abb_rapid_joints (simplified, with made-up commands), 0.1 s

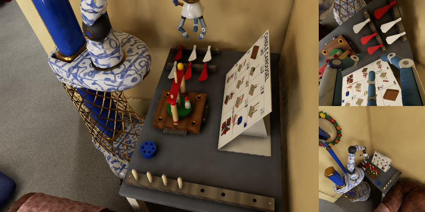R joints -4 16 37 116 -13 52 1, 374 226 1032, 0 -1 -100, 69 73 0, 50, tips 0 -33 147, 28 16 147, -29 17 146. Torso joints 580. Base. Camera 829 -614 1694, -43 49 -75, 84 52 -14
MoveAbsJ [-3.8,16.1,36.9,115.8,-12.7,52.0,0.8], v10, fine, tool0;
g_MoveTo 49.8;
Set_thumb [0.0,-32.9,146.7];
Set_index [28.4,16.5,146.7];
Set_middle [-28.6,16.5,146.2];
Set_torso [579.7];
Set_base [0.0,0.0,0.0];

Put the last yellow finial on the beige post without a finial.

MoveAbsJ [-3.7,16.1,36.9,115.8,-12.6,52.0,0.7], v40, fine, tool0;
Set_thumb [0.0,-33.5,146.7];
Set_index [28.3,16.5,146.7];
Set_middle [-29.3,16.9,146.3];
Set_base [-3.2,5.9,0.0];
